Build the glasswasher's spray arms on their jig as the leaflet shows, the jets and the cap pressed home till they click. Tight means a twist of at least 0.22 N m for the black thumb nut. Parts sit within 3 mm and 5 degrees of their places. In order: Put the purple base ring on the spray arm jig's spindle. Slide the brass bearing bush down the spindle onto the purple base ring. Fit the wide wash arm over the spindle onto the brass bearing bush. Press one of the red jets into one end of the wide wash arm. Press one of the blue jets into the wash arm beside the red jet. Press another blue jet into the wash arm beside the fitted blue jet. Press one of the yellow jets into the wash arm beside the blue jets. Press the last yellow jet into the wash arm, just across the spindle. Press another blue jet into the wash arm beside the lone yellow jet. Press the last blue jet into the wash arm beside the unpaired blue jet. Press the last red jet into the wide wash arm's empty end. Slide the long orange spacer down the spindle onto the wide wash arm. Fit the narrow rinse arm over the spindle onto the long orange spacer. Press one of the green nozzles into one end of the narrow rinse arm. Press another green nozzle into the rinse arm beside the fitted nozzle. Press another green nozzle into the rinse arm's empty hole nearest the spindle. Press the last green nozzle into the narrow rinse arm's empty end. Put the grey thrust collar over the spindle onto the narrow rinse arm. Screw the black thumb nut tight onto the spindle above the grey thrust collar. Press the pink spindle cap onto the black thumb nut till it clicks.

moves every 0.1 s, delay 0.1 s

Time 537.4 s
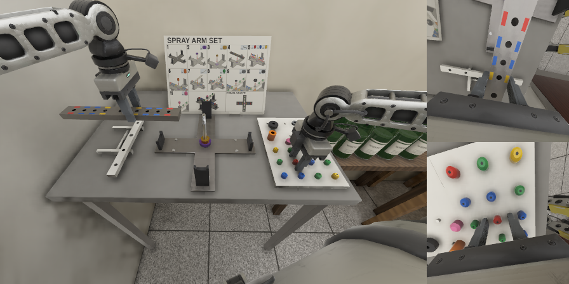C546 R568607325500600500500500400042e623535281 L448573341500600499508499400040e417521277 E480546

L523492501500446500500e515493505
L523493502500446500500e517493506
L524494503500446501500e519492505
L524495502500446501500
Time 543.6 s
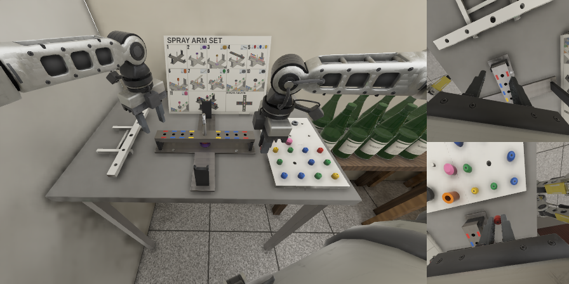C546 R536592326501600500500500400015e604528305 L454585344501600500562499579052e422523279 E480546

R434497503 L440484498500536501500
R434497504 L440484498500535501500
R434497507 L443485498500534500500
R435497511e436497514 L448487498500532500500e489496492
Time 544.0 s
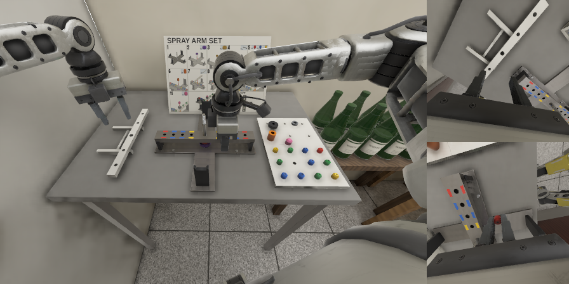C546 R507591328500600500500500400015e578526320 L428579343501600500593499537052e410523273 E480546

R438498519 L460490499500524501500
R441497527 L474493500500516501500
R445498530 L488496500500508501500
R449498530
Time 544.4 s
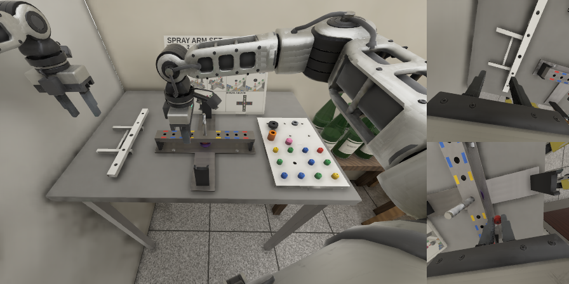C546 R480590335500600500500500400015e551526324 L410574342501600500600499502052e407521271 E480546

R461498524501500500500
R475498517 L500500500500500500500
R488499510
hold
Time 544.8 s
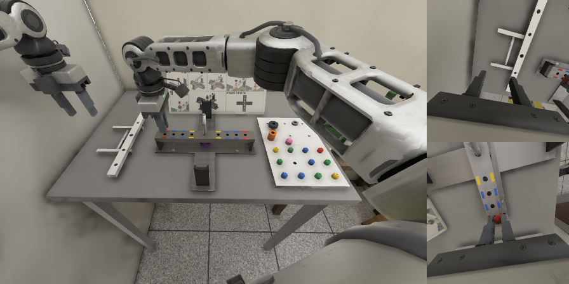C546 R463589344501600500500500400015e530528320 L409573342500600500600500500052e407521270 E480546

hold
hold
hold
R500505501500500501500
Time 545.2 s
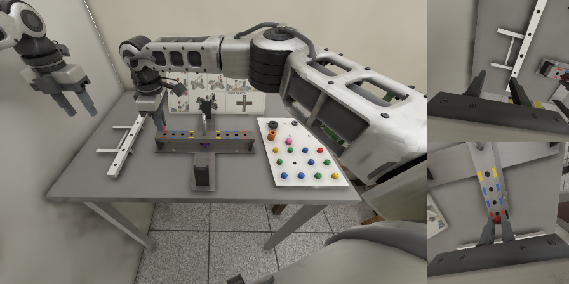C546 R462589345500600500500500400015e529529320 L409573342500600500600500500052e407521270 E480546

R500510501
R500512500499500501500
R500510500
R500509500
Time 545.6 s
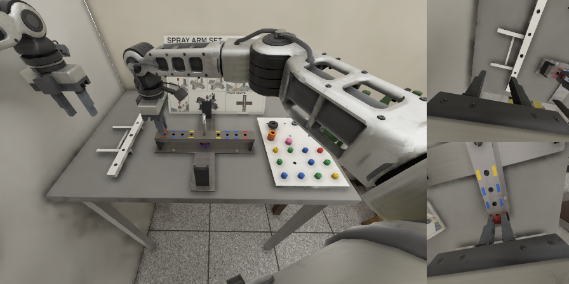C546 R462593345499600499500499400015e529531320 L409573342500600500600500500052e407521270 E480546

R500508500
R500505500
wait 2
R500507500
R500513500
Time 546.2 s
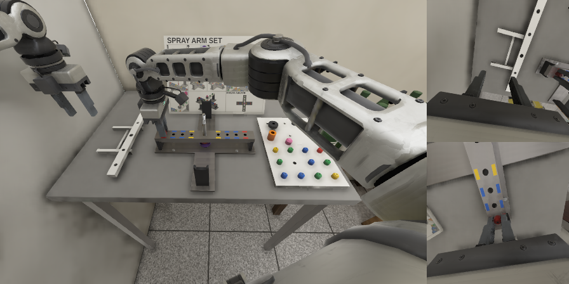C546 R462595345499600500500500400015e529532320 L409573342500600500600500500052e407521270 E480546

R500514500
hold
R500507500
R500502500
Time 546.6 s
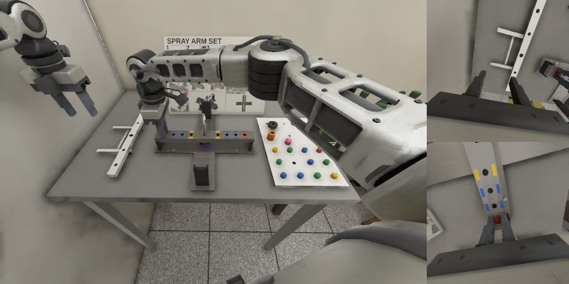C546 R461596346499600500500500400015e529533320 L409573343500600500600500500052e406521271 E480546

R500501500
hold
hold
hold
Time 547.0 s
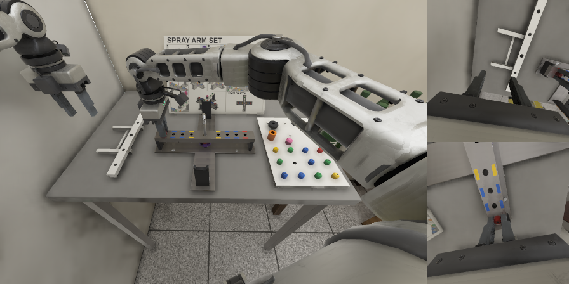C546 R462595345499600500500500400015e529532320 L409573342500600500600500500052e407521270 E480546

R500501500500500500513
hold
hold
hold
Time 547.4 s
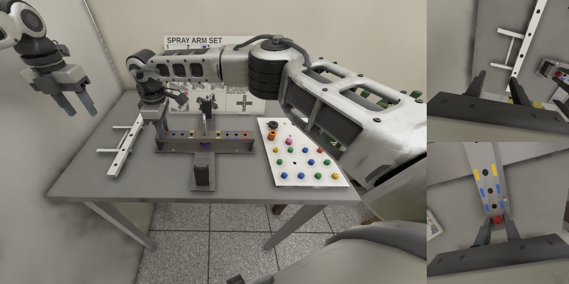C546 R462596345499600500500500400028e529532320 L409573342500600500600500500052e407521270 E480546

R500498500
R501489500
R505481497
R521485487
R537495477
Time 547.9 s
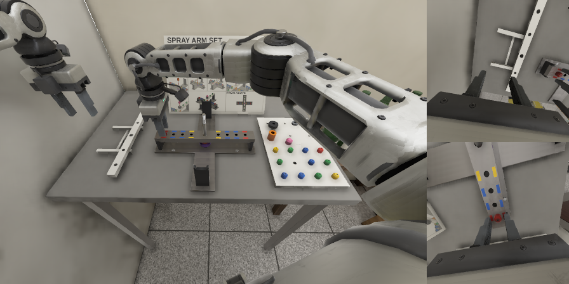C546 R464591344499600500500500400028e535529322 L409573342500600500600500500052e407521270 E480546

R549503471 L501500500
R554506468
R558507470e559496500
R560507474e561495494
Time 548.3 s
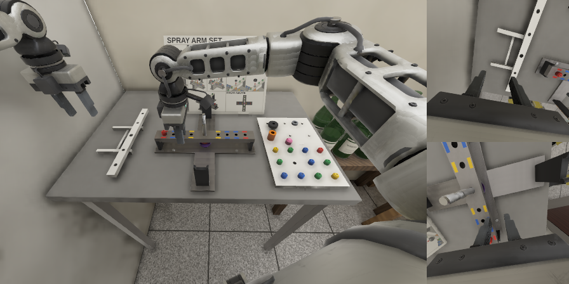C546 R485592332499600500500500400028e560527324 L409574342500600500600500500052e407521270 E480546

R562507478
R563507481
R564506483
R564506483
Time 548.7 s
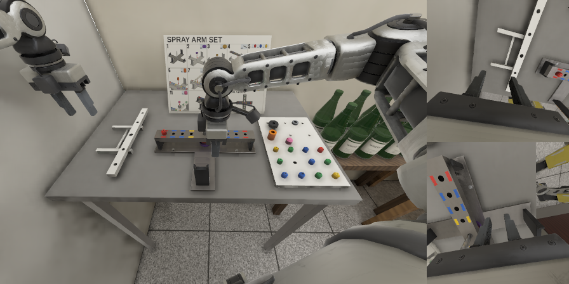C546 R511594323498600500500500400028e586527317 L409573342500600500600500500052e407521270 E480546

R564506484499500499500
R564506484
R563506484
R560507484
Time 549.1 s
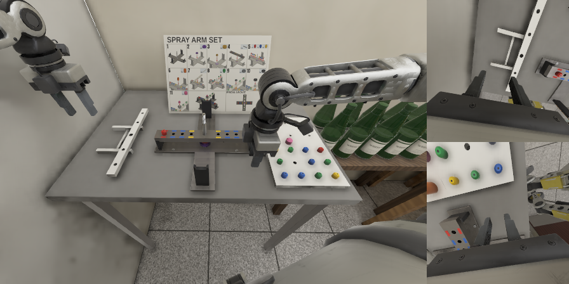C546 R535596317499600500500500400028e606530304 L409573342500600500600500500052e407521270 E480546

R545512488
R527519493
R512521498
R504519500
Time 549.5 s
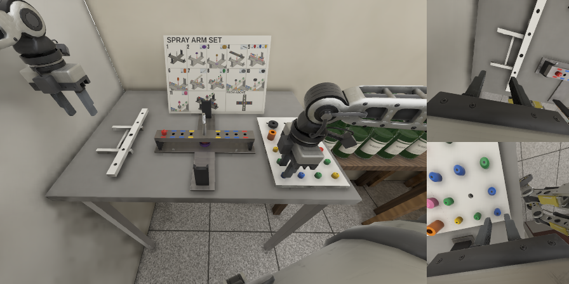C546 R554601312499600499500499400028e620534285 L409573342500600500600500500052e407521271 E480546

R500511500
R500504500
hold
R500500500
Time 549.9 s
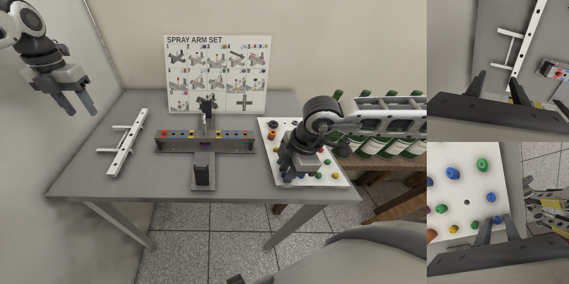C546 R556606312499600499500499400028e620534285 L409573342500600500600500500052e407521270 E480546

R500500500500500500472
hold
hold
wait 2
R500493500
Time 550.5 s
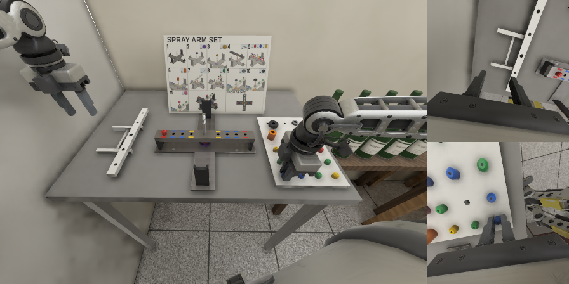C546 R556606312499600499500499400015e620534285 L409573342500600500600500500052e407521270 E480546

R498483500
R484479505e491493516
R466480511e477489536
R450483517e462486552
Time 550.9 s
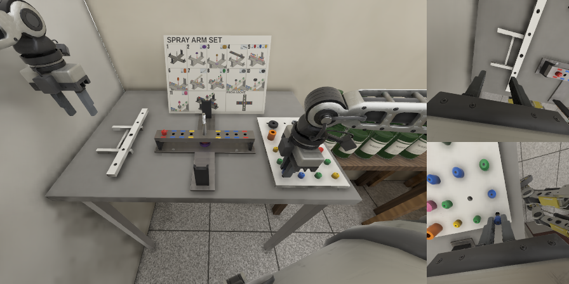C546 R553601313499600499500499400015e619534287 L409573342500600500600500500052e407521271 E480546

R443486519e454487553
R440488519e449487548
R440489519
R439488519
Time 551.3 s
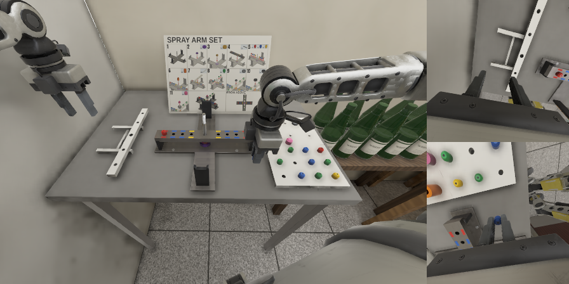C546 R530594320500600499500499400015e600528309 L409573342500600500600500500052e407521270 E480546

R439489519
R440489520
R440489521
R441489523
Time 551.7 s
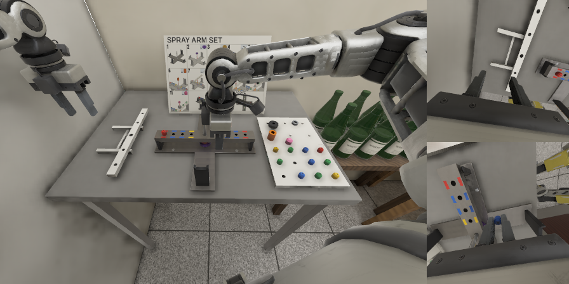C546 R504590329500600499499499400015e575525321 L409573342500600500600500500052e407521270 E480546

R443489527
R447491530
R452494530
R466504522
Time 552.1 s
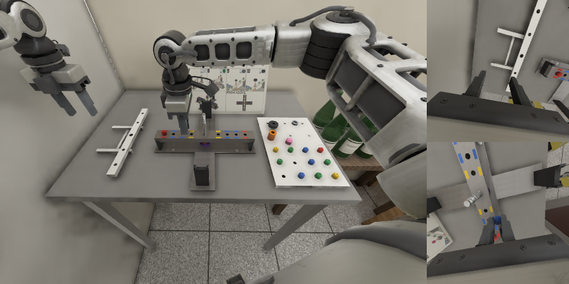C546 R476585341500600499499499400015e543525323 L409573342500600500600500500052e407521270 E480546

R484514512
R496514505
R500507502
hold
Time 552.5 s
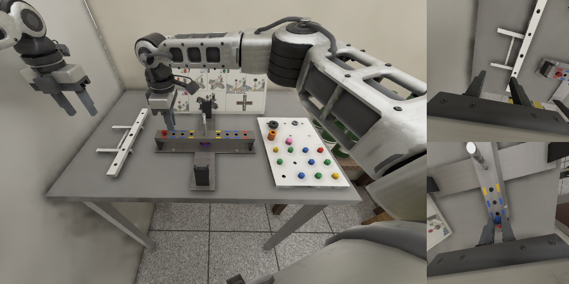C546 R469589345499600499500499400015e538528322 L409573342500600500600500500052e407521270 E480546

hold
hold
hold
R501505500
R501510500
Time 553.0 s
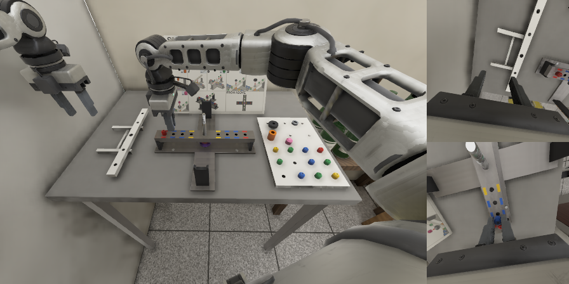C546 R469589345499600499500499400015e538528322 L409573342500600500600500500052e407521270 E480546

R500512500
R500510500
R500509499
R500508500
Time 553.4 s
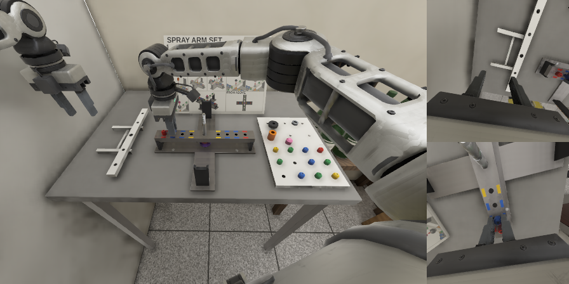C546 R470593345499600499500499400015e538530322 L409573342500600500600500500052e407521270 E480546

R500505500
hold
hold
R500508500
R500513500
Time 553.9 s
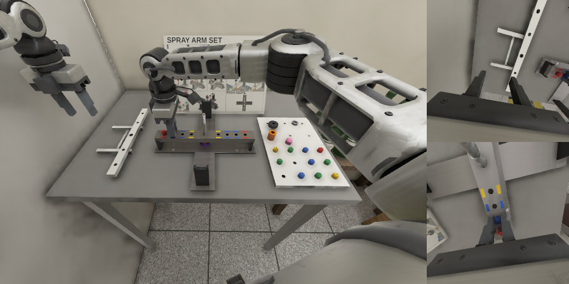C546 R470595346499600500500500400015e538531323 L409573342500600500600500500052e407521271 E480546

R500514500
R500513500499500500500
R500508500
R500502500
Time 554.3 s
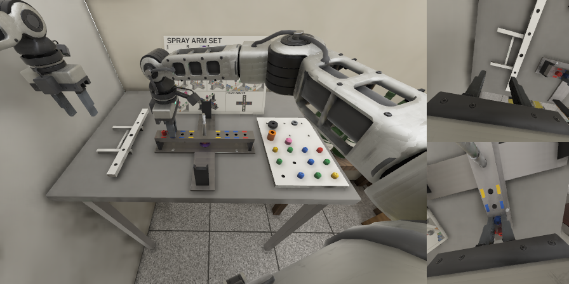C546 R469595346499600500500499400015e538531323 L409573342500600500600500500052e407521271 E480546

R500501500
hold
hold
hold
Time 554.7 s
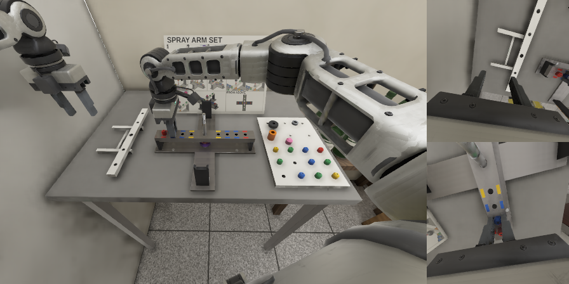C546 R470595345499600499500499400015e538531323 L409573342500600500600500500052e407521270 E480546

R500501500500500500513
hold
hold
hold
R500498500
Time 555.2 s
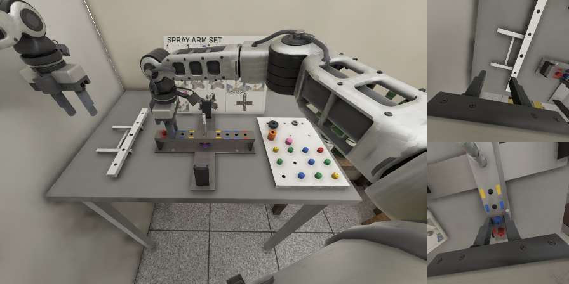C546 R470595345499600499500499400028e538531322 L409573342500600500600500500052e407521270 E480546

R502489499e503489500
R507480496e509484501
R524485486e530487504
R543496474
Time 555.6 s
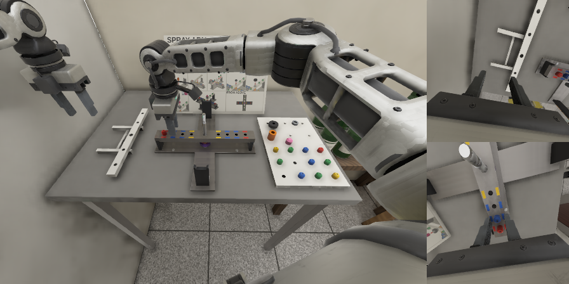C546 R472590344499600500500500400028e540527323 L409573342500600500600500500052e407521270 E480546

R555503469
R560506470
R562507474
R564507479
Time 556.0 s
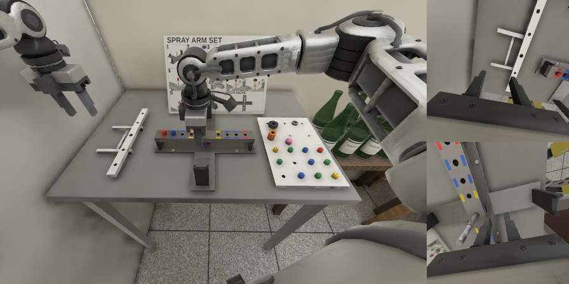C546 R499592331498600500500500400028e571525322 L409573342500600500600500500052e407521270 E480546

R565507482
R566506482
R566506482500500499500
R566507483
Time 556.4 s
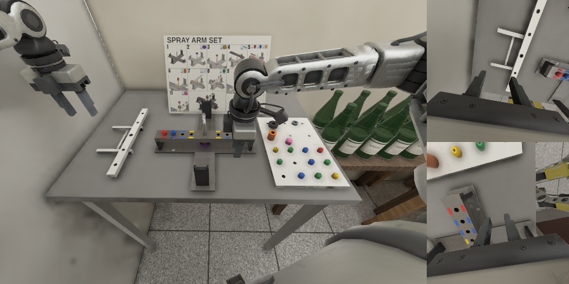C546 R523594324498600500499500400028e591527315 L409573342500600500600500500052e407521270 E480546

R566507483
R565506483
R564506483
R560507484
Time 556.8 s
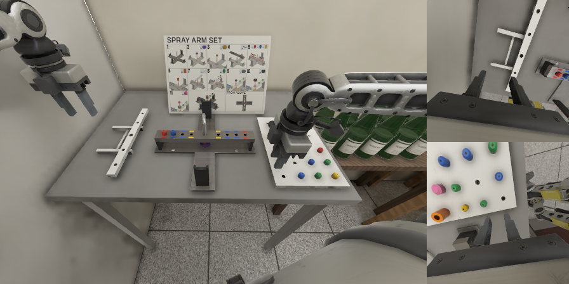C546 R551597317498600500499500400028e616532293 L409573342500600500600500500052e407521270 E480546

R545513488
R527520493
R512521497
R503518499500500499500
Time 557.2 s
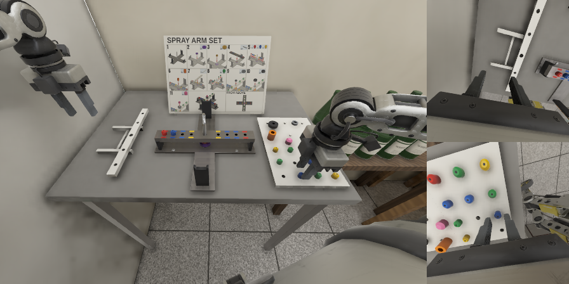C546 R568603312499600500500500400028e626535272 L409573342500600500600500500052e407521270 E480546

R500511500
hold
hold
hold
R500500500500500500472
